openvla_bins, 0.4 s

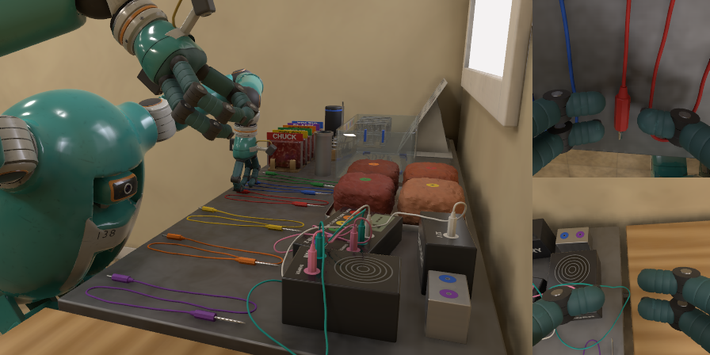R -24 -56 482, 72 69 -8, -35 25 -90, 22, tips 0 -20 130, 12 19 131, -12 19 131. L -59 30 1177, -4 94 33, -35 29 -89, 22, tips 0 20 130, 12 -19 131, -12 -19 131. Base. Camera 346, -1 -97 -26

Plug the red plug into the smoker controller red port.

128 128 128 128 128 128 45 128 128 128 128 128 128 128 128 128 128 134 130 128 128 128 45 128 128 128 128 128 128 128 128 128 128 128 128
